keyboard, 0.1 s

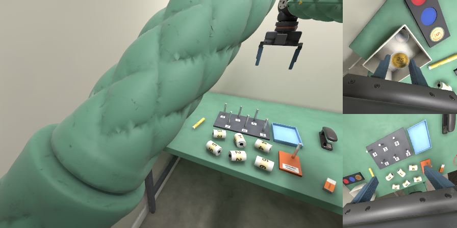R 426 132 647, 0 100 0, 79 0 -61, 110. L -36 356 689, 0 100 0, 99 0 15, 45. Camera 471, 0 50 87, 100 1 0

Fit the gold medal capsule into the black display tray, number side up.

R> f1 w1 L> r1 w19 q4 x4
